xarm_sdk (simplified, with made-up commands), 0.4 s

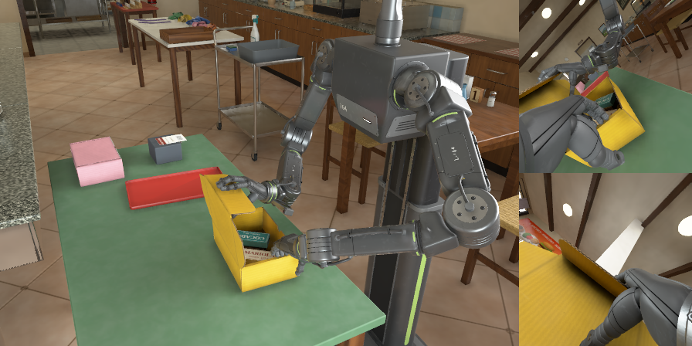R 492 -7 190, 94 16 -29, 29 5 96, 81, tips 13 -11 103, 17 90 104, 3 91 105, -11 90 102, -24 87 87. L 387 165 85, 3 -25 -97, -10 96 -25, 53, tips 13 -7 105, 18 -72 105, 4 -73 105, -10 -73 102, -23 -75 92. Base. Camera 791 956 796, -33 -82 -46, -93 37 0
right.set_servo_cartesian([492.4, -7.0, 190.2, 106.9, 0.2, 99.6])
right.set_gripper_position(850)
right.move_thumb(13.1, -10.6, 103.2)
right.move_index(17.1, 89.7, 104.0)
right.move_middle(3.2, 90.6, 105.1)
right.move_ring(-10.9, 90.2, 102.0)
right.move_little(-23.5, 86.5, 86.5)
left.set_servo_cartesian([387.2, 165.2, 84.8, -165.4, 0.0, -174.1])
left.set_gripper_position(559)
left.move_thumb(12.5, -6.7, 104.5)
left.move_index(17.9, -71.9, 105.5)
left.move_middle(4.4, -72.7, 105.5)
left.move_ring(-10.0, -72.8, 101.9)
left.move_little(-23.4, -74.6, 91.5)
base.move(0.0, 0.0, 0.0)

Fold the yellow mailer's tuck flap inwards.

right.set_servo_cartesian([487.7, -7.3, 189.5, 107.9, 0.2, 99.8])
right.move_thumb(13.0, -11.2, 103.4)
right.move_index(17.6, 89.6, 104.4)
right.move_middle(3.4, 89.4, 105.3)
right.move_ring(-10.9, 90.1, 102.0)
right.move_little(-23.5, 87.4, 86.6)
left.set_servo_cartesian([387.6, 165.6, 81.6, -165.9, -0.2, -174.0])
left.set_gripper_position(553)
left.move_thumb(12.6, -7.4, 104.5)
left.move_index(17.9, -71.7, 105.5)
left.move_middle(2.4, -70.6, 105.5)
left.move_ring(-10.9, -72.1, 101.9)
left.move_little(-23.3, -74.6, 91.5)
base.move(0.1, 0.0, 0.0)
